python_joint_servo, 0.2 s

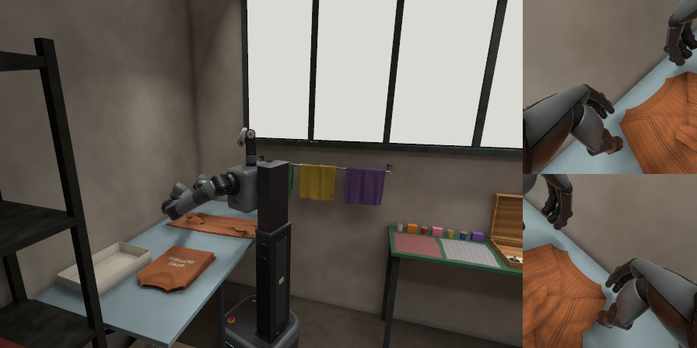R joints 47 19 -40 75 31 -64 22, 698 -31 899, 0 0 -100, 91 41 0, 46, tips 17 15 124, 26 78 125, 6 78 125, -15 79 121. L joints 43 44 -53 97 25 -74 69, 657 161 906, 1 0 -100, -98 -19 -1, 46, tips 17 -15 124, 26 -78 125, 6 -78 124, -15 -79 121. Torso joints 678. Base. Camera -1022 1245 1680, 60 -75 -26, -78 -62 -1
right.servo_j([0.814, 0.336, -0.703, 1.310, 0.547, -1.116, 0.385])
right.gripper.move(0.046)
right.move_thumb(0.017, 0.015, 0.124)
right.move_index(0.026, 0.078, 0.125)
right.move_middle(0.006, 0.078, 0.125)
right.move_ring(-0.015, 0.079, 0.121)
left.servo_j([0.747, 0.763, -0.918, 1.688, 0.443, -1.292, 1.197])
left.gripper.move(0.046)
left.move_thumb(0.017, -0.015, 0.124)
left.move_index(0.026, -0.078, 0.125)
left.move_middle(0.006, -0.078, 0.124)
left.move_ring(-0.015, -0.079, 0.121)
torso.move(0.678)
base.move(0.000, 0.000, 0.000)

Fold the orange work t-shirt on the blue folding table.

right.servo_j([0.796, 0.354, -0.691, 1.332, 0.542, -1.123, 0.393])
right.move_thumb(0.017, 0.016, 0.124)
right.move_ring(-0.016, 0.079, 0.121)
left.servo_j([0.762, 0.740, -0.927, 1.669, 0.443, -1.288, 1.186])
left.move_index(0.026, -0.077, 0.125)
left.move_middle(0.006, -0.079, 0.124)
left.move_ring(-0.016, -0.079, 0.121)
base.move(0.000, 0.000, 0.023)
